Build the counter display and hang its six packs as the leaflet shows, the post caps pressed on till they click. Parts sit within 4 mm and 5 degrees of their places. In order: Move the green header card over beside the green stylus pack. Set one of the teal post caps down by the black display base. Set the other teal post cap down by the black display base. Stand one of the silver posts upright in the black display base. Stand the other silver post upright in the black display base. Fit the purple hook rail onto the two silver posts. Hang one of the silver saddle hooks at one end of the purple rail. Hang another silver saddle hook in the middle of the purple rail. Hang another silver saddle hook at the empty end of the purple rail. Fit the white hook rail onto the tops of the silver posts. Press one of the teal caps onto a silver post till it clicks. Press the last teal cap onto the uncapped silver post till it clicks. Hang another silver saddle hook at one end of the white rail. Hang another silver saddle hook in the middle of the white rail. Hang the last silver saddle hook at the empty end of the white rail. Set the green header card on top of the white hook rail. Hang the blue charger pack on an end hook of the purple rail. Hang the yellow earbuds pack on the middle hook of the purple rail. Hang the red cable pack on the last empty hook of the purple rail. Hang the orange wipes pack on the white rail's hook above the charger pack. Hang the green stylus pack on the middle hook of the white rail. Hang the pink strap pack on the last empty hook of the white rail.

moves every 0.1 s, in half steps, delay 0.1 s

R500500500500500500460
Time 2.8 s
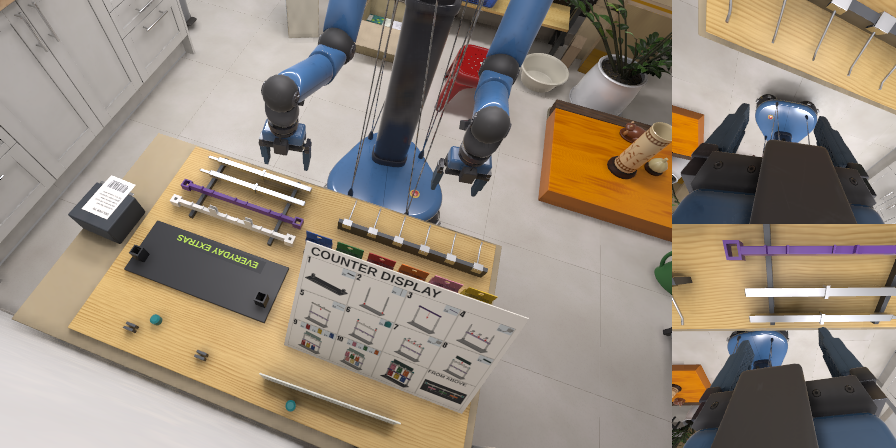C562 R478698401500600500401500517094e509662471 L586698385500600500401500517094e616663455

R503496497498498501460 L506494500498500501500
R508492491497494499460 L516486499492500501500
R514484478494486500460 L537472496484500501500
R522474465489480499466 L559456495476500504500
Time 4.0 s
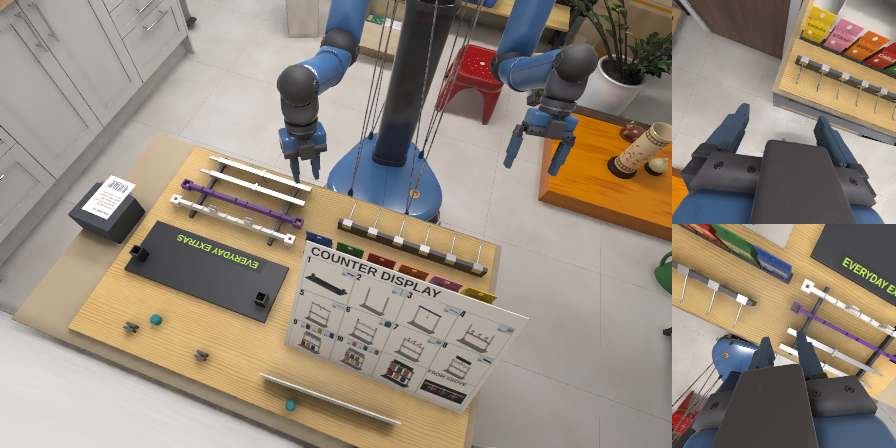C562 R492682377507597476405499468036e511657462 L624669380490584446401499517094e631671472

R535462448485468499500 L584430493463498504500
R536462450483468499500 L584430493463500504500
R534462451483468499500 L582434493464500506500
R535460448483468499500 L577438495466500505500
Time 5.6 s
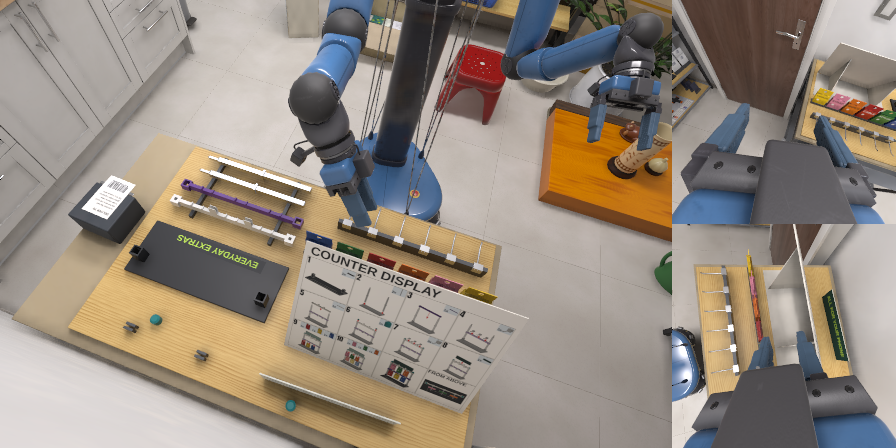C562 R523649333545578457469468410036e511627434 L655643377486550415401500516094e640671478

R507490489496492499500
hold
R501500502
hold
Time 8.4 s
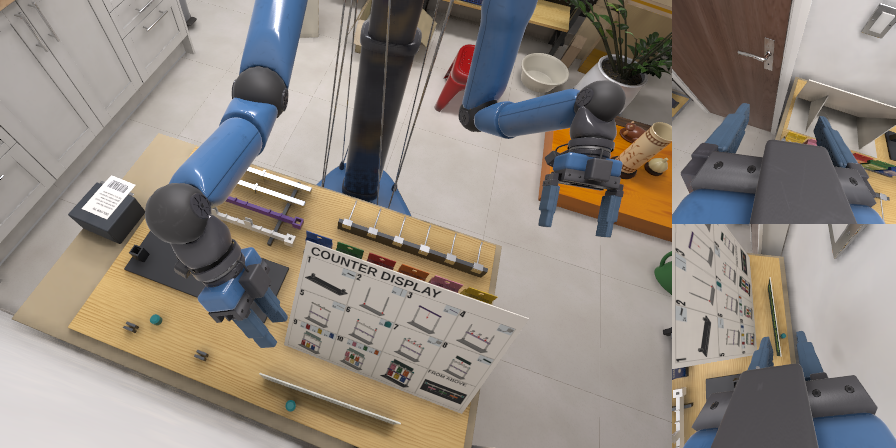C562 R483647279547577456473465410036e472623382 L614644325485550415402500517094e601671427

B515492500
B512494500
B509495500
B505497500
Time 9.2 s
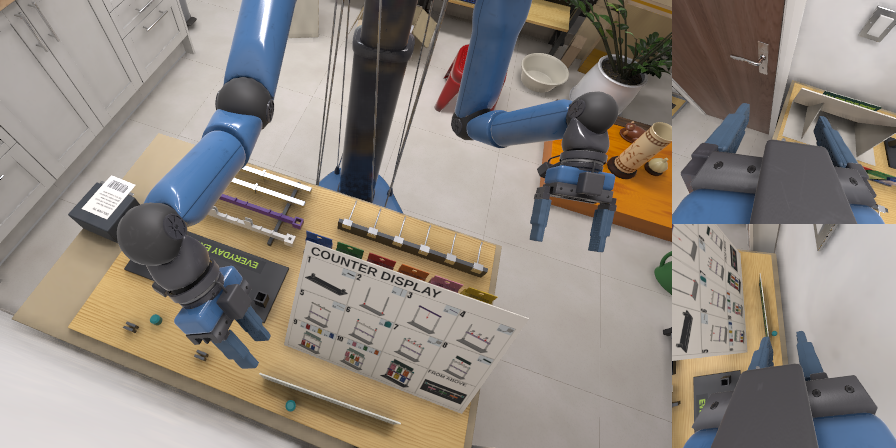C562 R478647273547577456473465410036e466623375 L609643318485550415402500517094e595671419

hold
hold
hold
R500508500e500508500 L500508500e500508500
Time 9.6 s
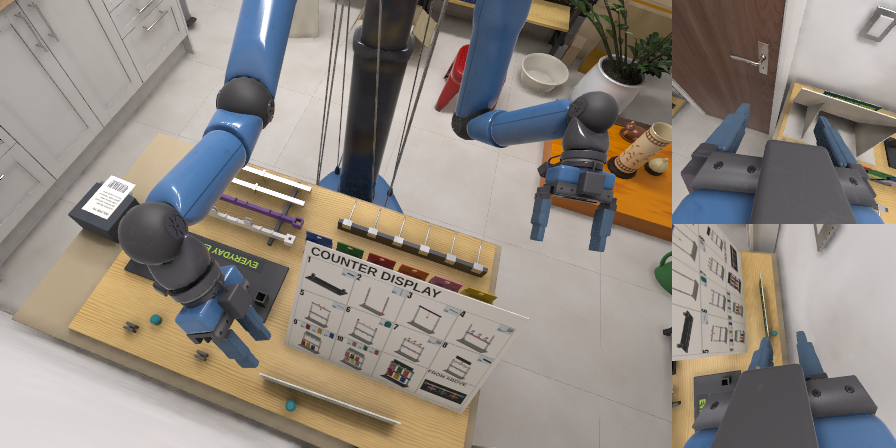C562 R478647273546577456473465410036e466623375 L609644318485550415402500517094e595671419

R501520502e500522500 L501520502e500522500
R501530502e500534500 L501532502e500534500
R500540500e500540500 L500540500e500540500
R499550498e501544502 L500550500e497542505
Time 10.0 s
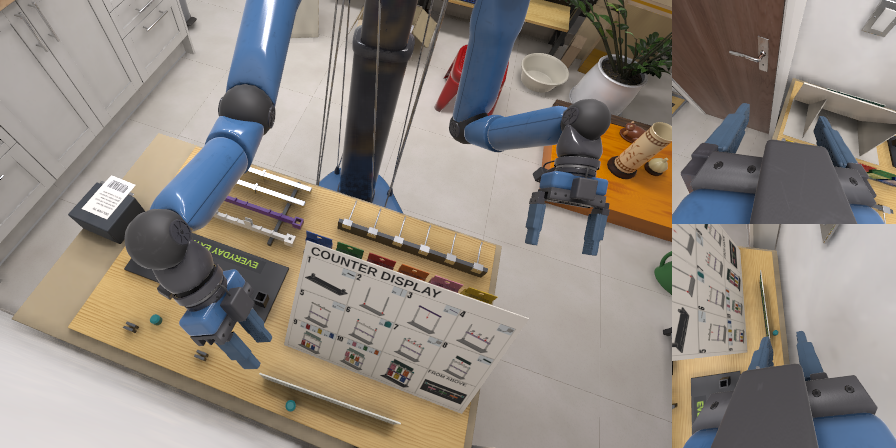C562 R478652274546577456473465410036e466628375 L609649319485550415402500517094e595676419

R500552500e501546502 L500552500e496544508
R500544500e500544500 L500544500e499542503
R501538502e500540500 L500538500e501540497
R501536502e500540500 L501538502e500540500
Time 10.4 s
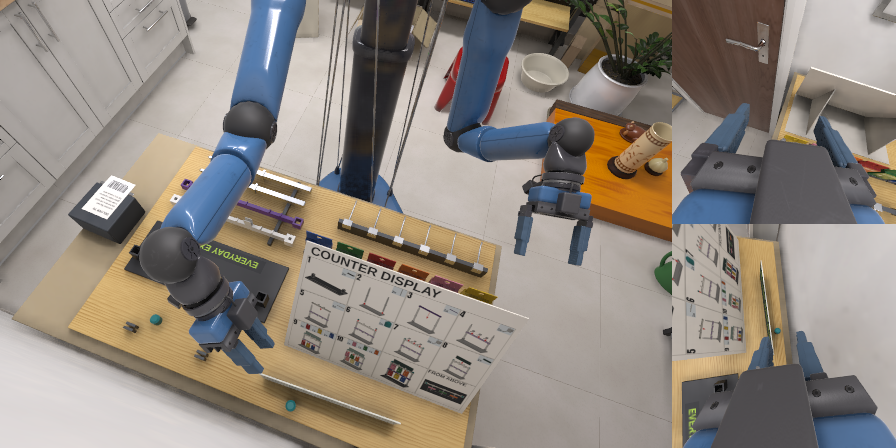C562 R478664273546577456473465410036e466638375 L609660318485550415402500517094e594685421

R500540500e500540500 L501540502e500540500
R500542500e500540500 L500540500e500540500
R500538500e500540500 L500538500e499540498
R500536500e500540500 L500538500e501540497
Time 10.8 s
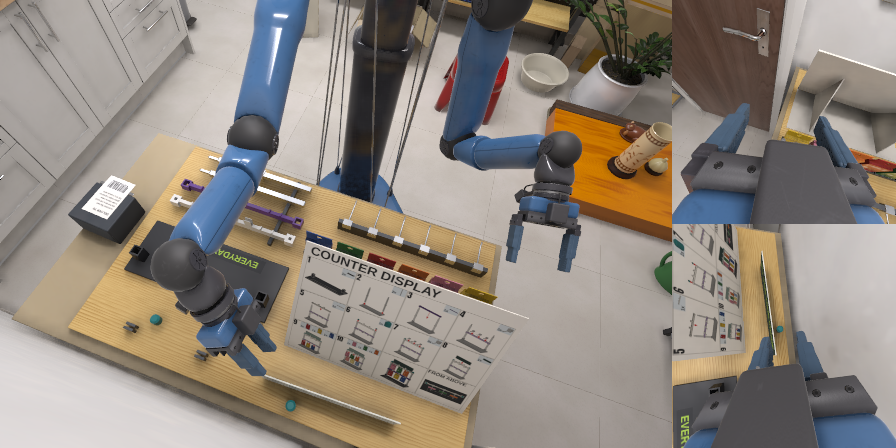C562 R478673273546577456473465410036e466647375 L609669318485550415402500517094e594694421

R500540500e500540500 L500540500e500542500
R501538502e500540500 L500540500e500540500
R501538502e500540500 L500538500e500540500
R500538500e500538500 L500536500e501540497
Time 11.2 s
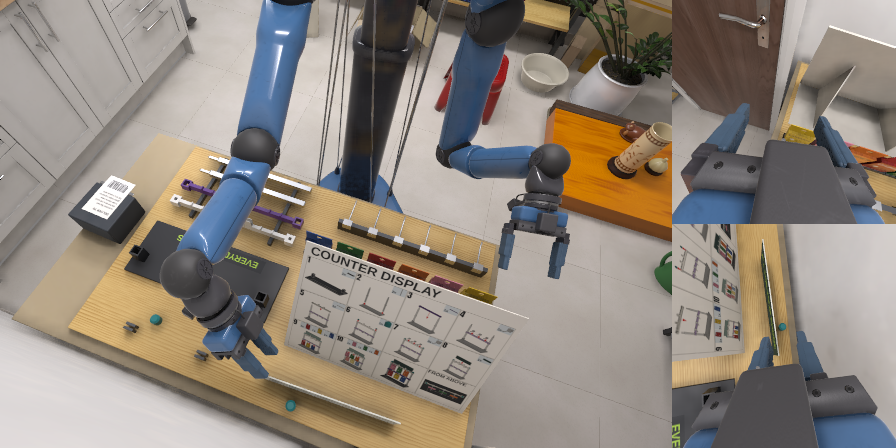C562 R478681273546577456473465410036e466656375 L609678318485550415402500517094e594703421

R498538501e500540500 L501538502e500540500
R498536501e500538500 L501536502e500540500
R500530500e499536498 L498530501e503538495
R500518500e499528498 L498520501e505530490
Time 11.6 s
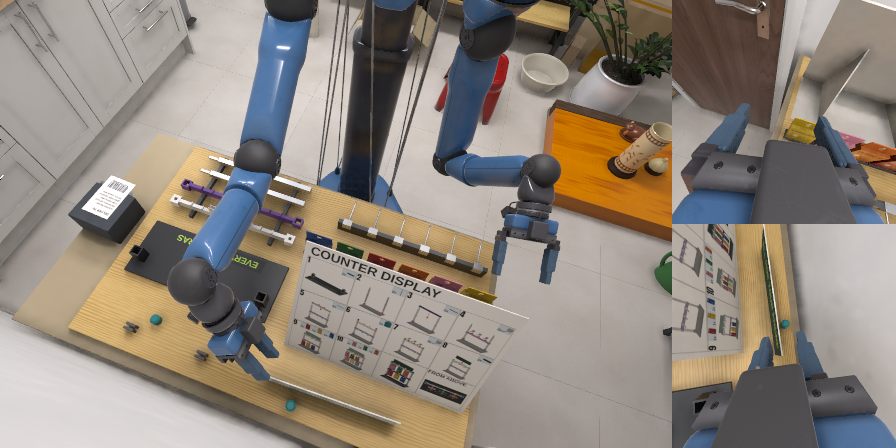C562 R478690273546577456473465410036e466664375 L609686318485550415402500517094e594712420

R500506500
hold
hold
hold
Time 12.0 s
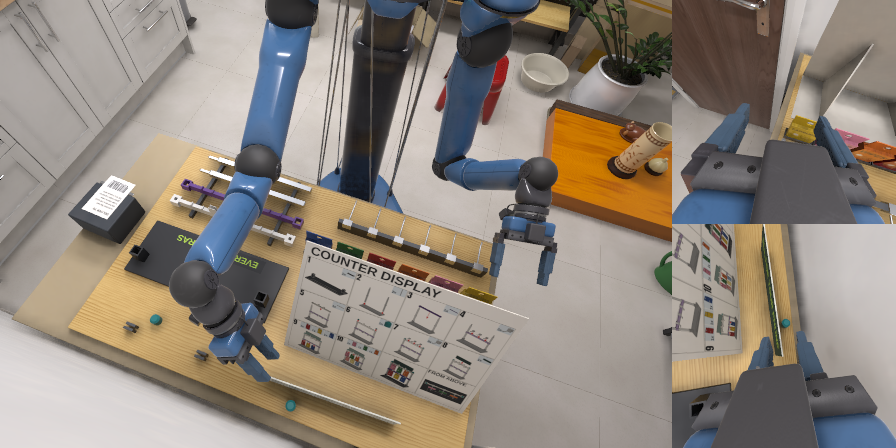C562 R478691273546577456473465410036e465668375 L609688318485550415402500517094e595716419

hold
R499514503
R496526506
R491542505500502500500
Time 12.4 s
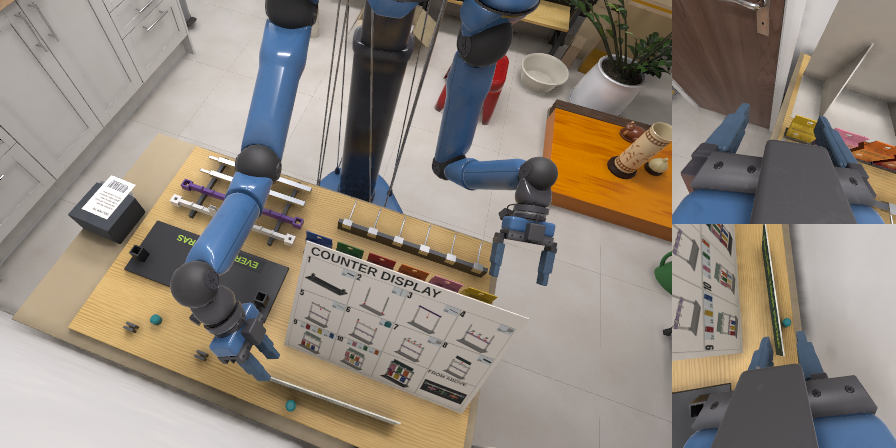C562 R477693274546577456473465410036e465668375 L609688318485550415402500517094e595716419

R490550501
R493546498
R496530495
R499516496
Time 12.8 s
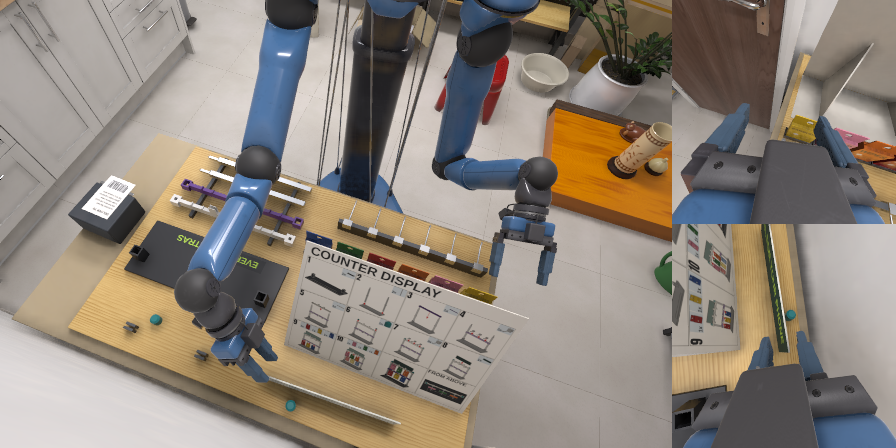C562 R476703274546577456472465410036e465671377 L608688318485550415402500517094e595716419

hold
hold
hold
hold
R498508501502502499500
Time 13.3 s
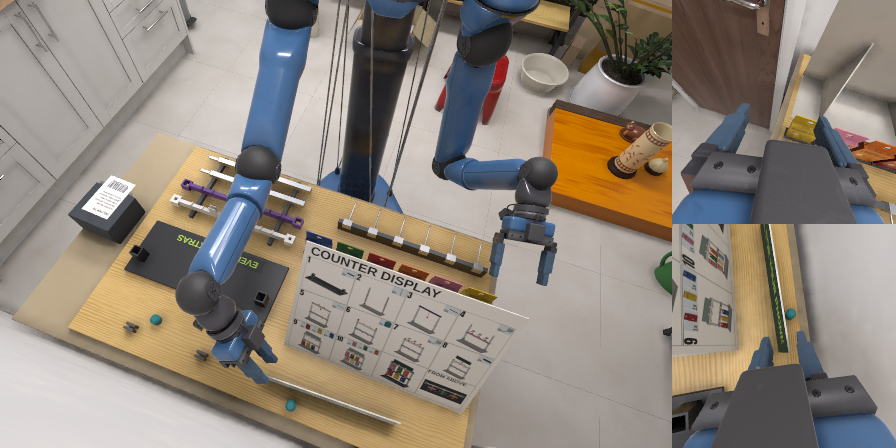C562 R475704273546577456472465411036e465671377 L609688319485550415402500517094e595716419

R496516499
R494524496
R495528491
R497526491
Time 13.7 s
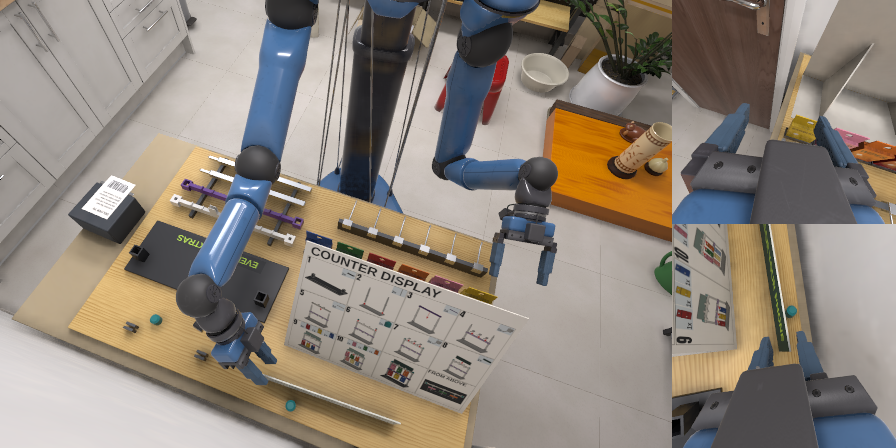C562 R475708273546577456471466410036e465671376 L609688318485550415402500517094e595716419

R498520494
R499512498
hold
hold
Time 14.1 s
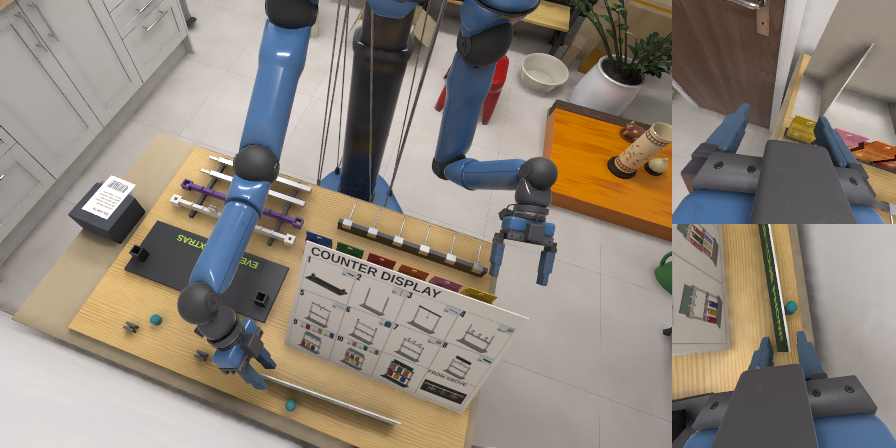C562 R474712271546577456471466410036e464669375 L609688318485550415402500517094e595716419

R500498500500500500494
hold
hold
hold
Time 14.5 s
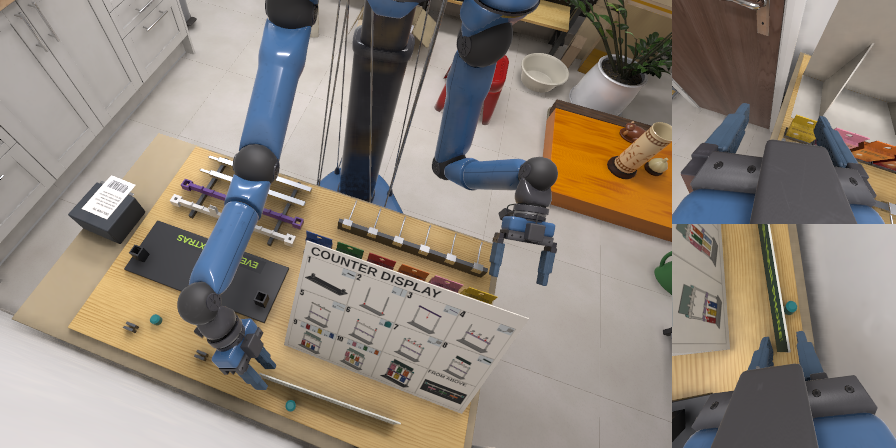C562 R474712271546577456471466410031e464668375 L609688318485550415402500517094e595716419

R500500500500500500494
hold
R501498502500500500494
hold
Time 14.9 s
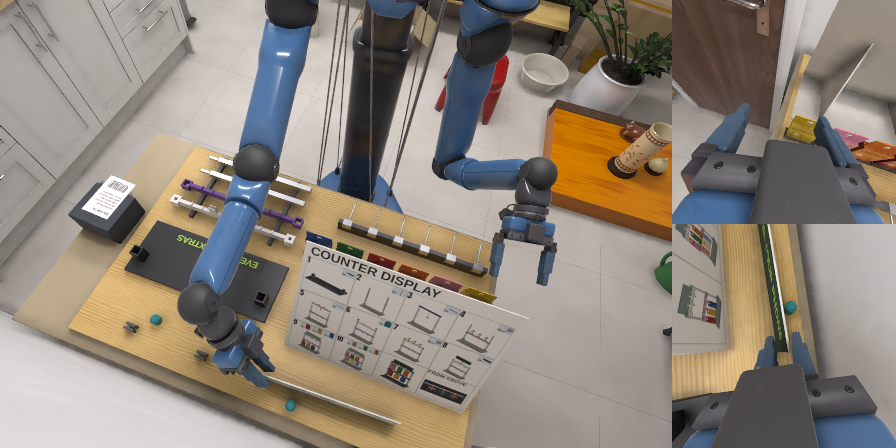C562 R474712271546577456471466410018e464668375 L609688318485550415402500517094e595716419

R500500500500500500494
hold
R498500501498500501496
hold
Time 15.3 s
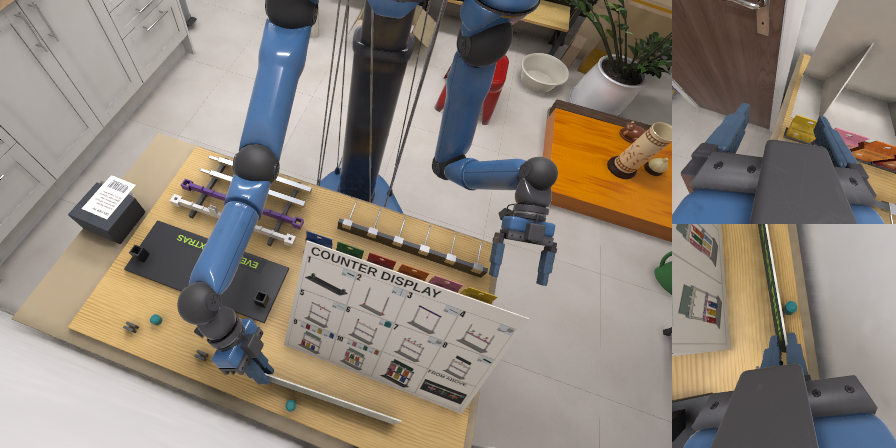C562 R474712271546577456471466410006e464668375 L609688319485550415402500517094e595716419

R500500500500500500497
R500500500
hold
hold
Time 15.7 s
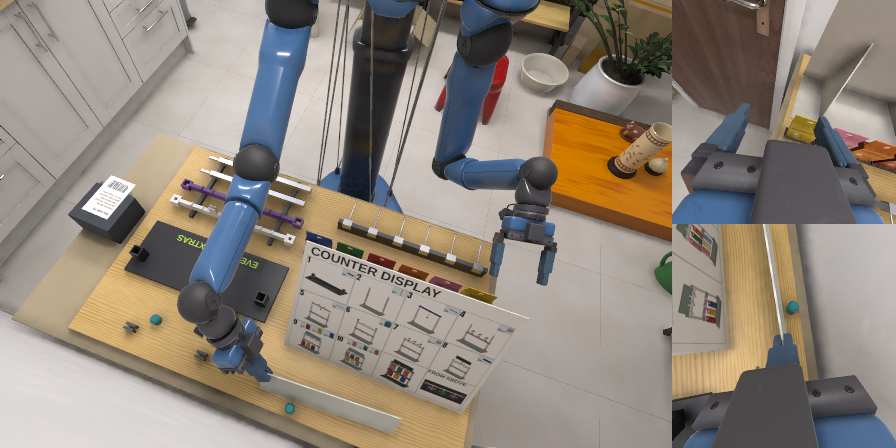C562 R474712271546577455471465411002e464669376 L609688319485550415402500517094e595716419

R502488499
R502472499
R501454497
R500444500
R500430500
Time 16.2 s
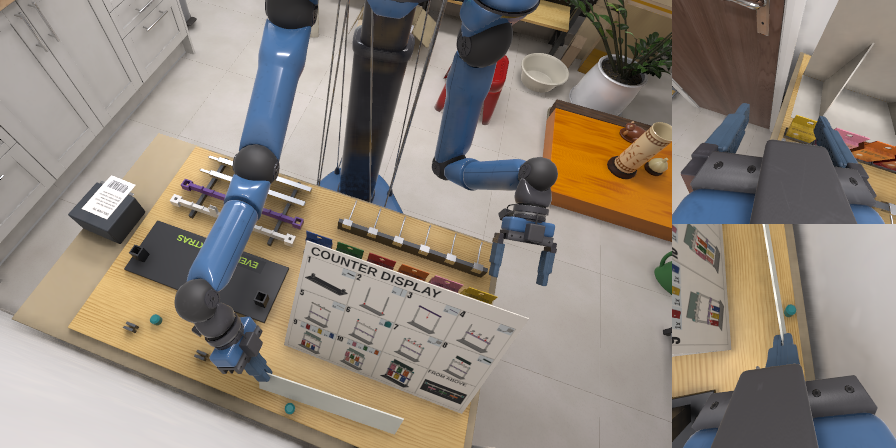C562 R474706271546577456471466411002e464668375 L609688318485550415402500517094e595716419

R500426500
R500440500
R501460502
R501480502
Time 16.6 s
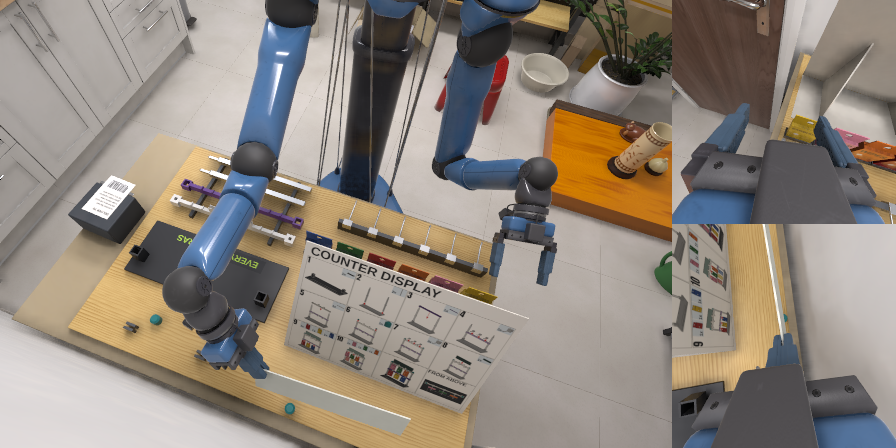C562 R474692271546577455471465411002e464664373 L609688318485550415402500517094e595716419

hold
hold
hold
hold
B498496500
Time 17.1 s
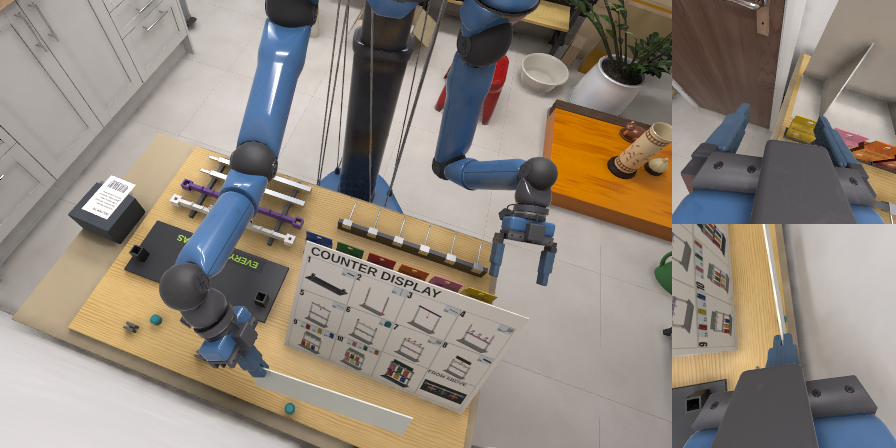C562 R474689271546577456471466411002e464664373 L609688318485550415402500517094e595716419

B494488500
B491479499
R493496504 B488471499
L493494504 B484464499
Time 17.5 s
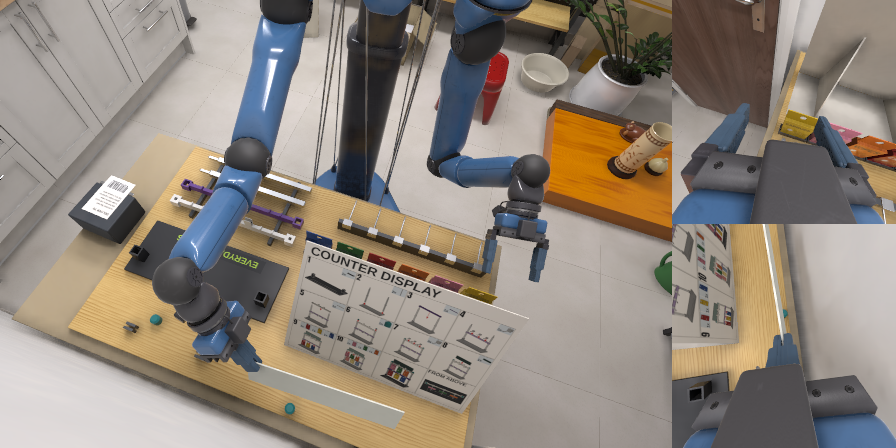C562 R469690275545577456471466411002e460664376 L603689322485550415402500518094e591716422

B482458499
B480454498
B479452498
B479451499
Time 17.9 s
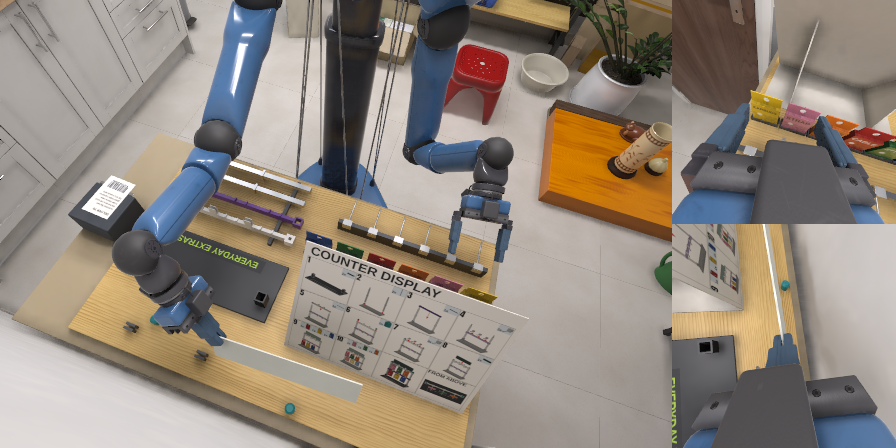C562 R450689287545577455471466411002e443663387 L585688333484550415402500518094e574716433

B479451499
B479453499
B481456498
B483461498
